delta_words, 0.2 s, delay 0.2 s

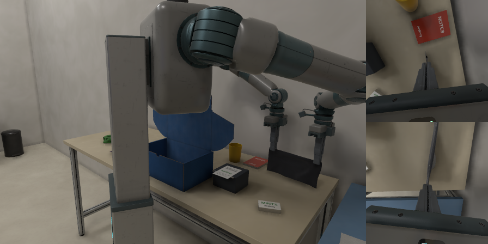R 577 398 976, 0 100 0, 80 0 60, 2. L 450 398 1145, 0 100 0, 80 0 60, 2. Base. Camera 528, 0 23 97, 100 0 0

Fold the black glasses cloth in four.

R right 4 up 7 away 1 cw 3 close 1 L right 11 up 8 away 7 cw 2 close 1 B500500500
